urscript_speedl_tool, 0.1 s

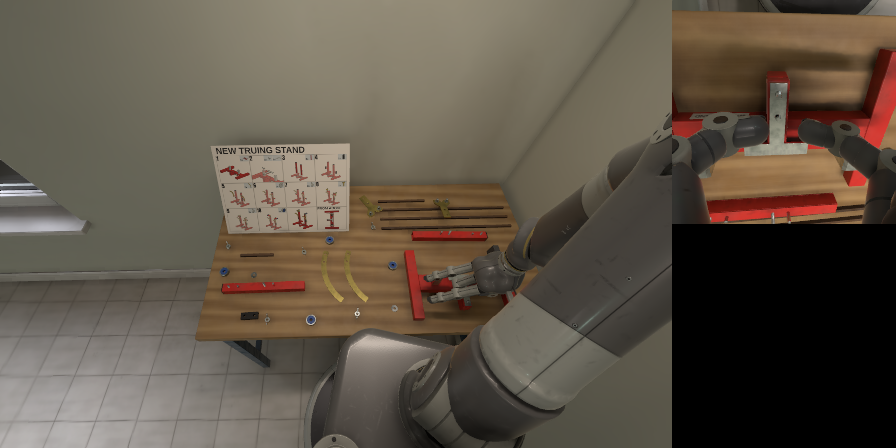R 378 773 284, -11 99 -1, -99 -11 1, 23, tips 0 -25 158, 30 125 157, 0 22 160, -30 124 157. Base. Camera 860, 0 83 55, 100 0 0

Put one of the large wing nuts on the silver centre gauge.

speedl(in_tool([-0.116, 0.105, -0.038, -0.04, 0.02, -0.20]), a=5)
rq_move(196)
set_thumb([0.000, -0.010, 0.000])
set_index([0.000, 0.000, 0.000])
set_middle([0.000, 0.014, 0.000])
set_ring([0.000, 0.000, 0.000])
set_base([0.000, 0.000, 0.00])
